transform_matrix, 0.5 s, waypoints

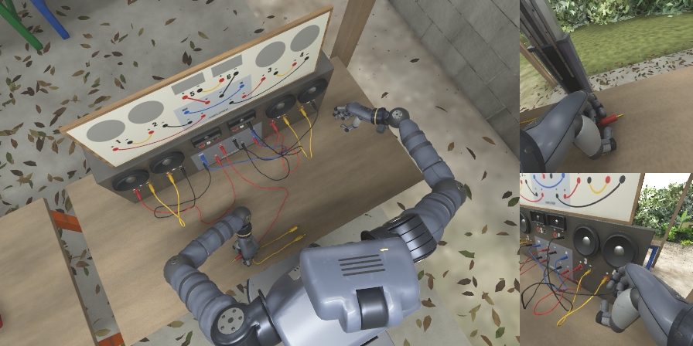R 516 -403 205, 14 58 -80, 93 21 31, 12, tips 18 28 106, 17 66 108, 6 43 74, -10 40 66, -21 39 60. L 256 171 -3, -5 40 -91, 99 13 0, 12, tips 17 -28 106, 17 -66 108, 7 -44 74, -10 -40 66, -21 -39 60. Base. Camera 171 118 1355, 25 -13 -96, -47 -88 0
right matrix: -0.352 0.926 0.137 0.516 0.787 0.214 0.579 -0.403 0.507 0.311 -0.804 0.205; gripper: 0.012; thumb: 0.018 0.028 0.106; index: 0.017 0.066 0.108; middle: 0.006 0.043 0.074; ring: -0.010 0.040 0.066; little: -0.021 0.039 0.060
left matrix: -0.122 0.991 -0.053 0.256 0.906 0.133 0.402 0.171 0.405 0.001 -0.914 -0.003; gripper: 0.012; thumb: 0.017 -0.028 0.106; index: 0.017 -0.066 0.108; middle: 0.007 -0.044 0.074; ring: -0.010 -0.040 0.066; little: -0.021 -0.039 0.060
base: 0.000 0.000 0.000

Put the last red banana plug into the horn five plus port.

right thumb: 0.018 0.027 0.107; index: 0.017 0.066 0.107; middle: 0.006 0.043 0.075; little: -0.021 0.040 0.059
left matrix: -0.122 0.991 -0.053 0.256 0.906 0.133 0.401 0.171 0.405 0.001 -0.914 -0.002; gripper: 0.003; thumb: 0.018 -0.033 0.106; index: 0.019 -0.057 0.108; little: -0.021 -0.039 0.059
